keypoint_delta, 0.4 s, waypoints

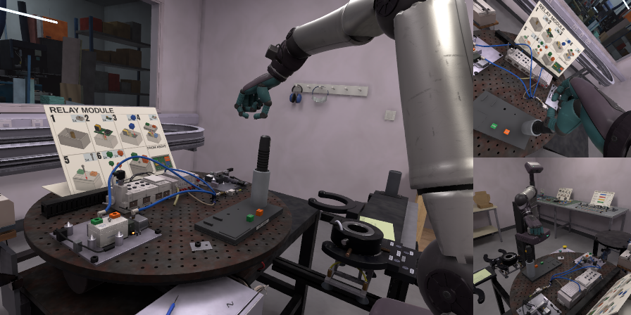R 47 60 802, 1 100 2, -84 -1 55, 7, tips 17 31 106, 18 62 108, 6 43 74, -10 40 66, -21 39 59. Base. Camera 1237, 2 21 98, 100 -9 0

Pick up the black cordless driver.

R551514540494500498502500494t500500500i500500500m500500499r500500499l500501499 B500500500
